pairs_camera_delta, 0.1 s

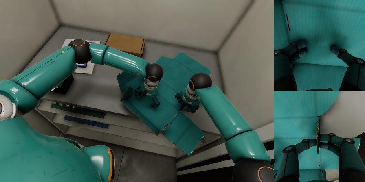R 238 73 708, 6 43 90, 73 59 -34, 0, tips 0 -10 129, 12 6 129, -12 5 131. L 50 53 757, -8 54 84, 74 59 -31, 60, tips 0 38 136, 12 -39 139, -12 -39 139. Base. Camera 667, 7 -55 -83

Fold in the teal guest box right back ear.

R: position x=-17 y=+15 z=+2 rotation rx=+2.2 ry=+0.9 rz=-1.0 thumb thumb_x=+0 thumb_y=+16 thumb_z=-12 index index_x=+0 index_y=-14 index_z=-8 middle middle_x=+0 middle_y=-15 middle_z=-10 | L: position x=-3 y=+7 z=+15 rotation rx=+0.3 ry=-0.9 rz=+0.2 grip=+6 thumb thumb_x=+0 thumb_y=+5 thumb_z=+3 index index_x=+0 index_y=+0 index_z=+1 middle middle_x=+0 middle_y=-2 middle_z=+1 | base forward=+0 left=+0 turn_left=+0.0
